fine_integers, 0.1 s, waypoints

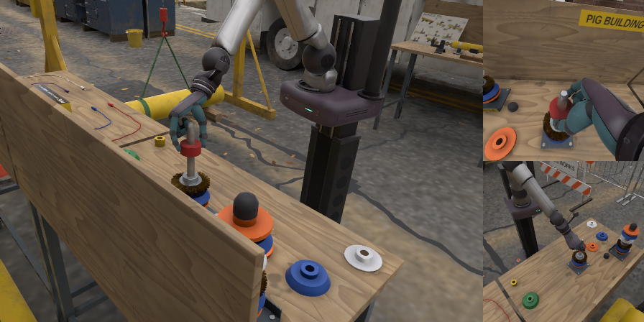R 634 168 225, 6 50 -87, 99 -13 0, 30, tips 15 16 124, 15 77 125, 7 45 63, -10 43 56, -22 42 51. Base. Camera 1011 939 653, -50 -72 -48, -84 54 6
63432,16837,22539,-20586,-18109,-5504,2954,1457,1636,12436,1474,7721,12524,653,4458,6323,-1025,4269,5578,-2190,4175,5115,0,0,0

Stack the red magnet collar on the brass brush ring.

63372,16796,17098,-20600,-18102,-5518,1493,1729,4493,11733,1790,5120,11826,654,4466,6324,-966,4136,5700,-2104,4046,5240,-78,-25,1
